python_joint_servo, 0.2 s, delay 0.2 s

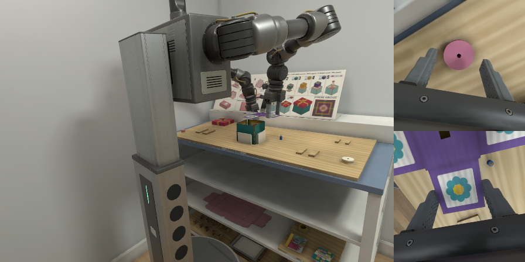R joints 99 17 -114 102 -62 4 89, 506 -107 170, 1 10 -99, 100 -9 0, 64. L joints 86 5 -129 49 -42 17 -69, 700 140 71, 20 -14 -97, -57 -82 0, 64. Torso joints 811. Base. Camera -465 -725 416, 59 76 -27, 78 -62 -8
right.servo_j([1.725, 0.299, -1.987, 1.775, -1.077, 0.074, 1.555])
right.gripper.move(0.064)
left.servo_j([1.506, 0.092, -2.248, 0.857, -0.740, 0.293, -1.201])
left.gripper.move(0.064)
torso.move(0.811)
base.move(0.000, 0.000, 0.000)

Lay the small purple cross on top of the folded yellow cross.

right.servo_j([1.694, 0.214, -1.990, 1.776, -1.039, 0.062, 1.435])
right.gripper.move(0.054)
base.move(0.000, 0.000, 0.001)
